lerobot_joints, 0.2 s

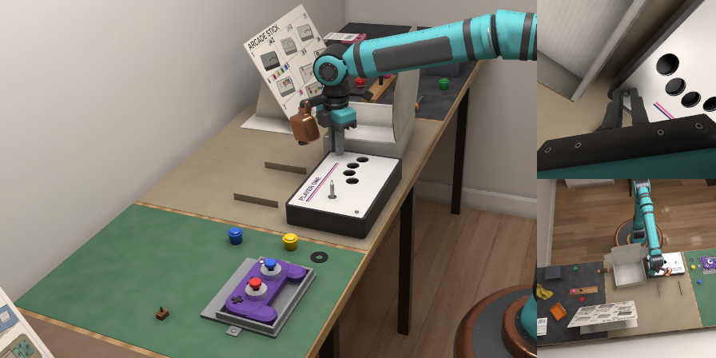R joints -19 -2 106 0 76 -53, 600 188 921, 0 -1 -100, -95 30 -1, 14. Base. Camera -313 1335 1680, 62 -61 -49, -73 -68 -8
{"j1.pos": -19.4, "j2.pos": -1.9, "j3.pos": 106.0, "j4.pos": -0.5, "j5.pos": 75.7, "j6.pos": -53.1, "grip.pos": 12, "forward.pos": 0.0, "left.pos": 0.0, "turn_left.pos": 0.0}

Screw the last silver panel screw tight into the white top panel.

{"j1.pos": -19.2, "j2.pos": -1.9, "j3.pos": 105.9, "j4.pos": -0.2, "j5.pos": 75.7, "j6.pos": -86.0, "grip.pos": 12, "forward.pos": 0.0, "left.pos": 0.1, "turn_left.pos": 0.0}
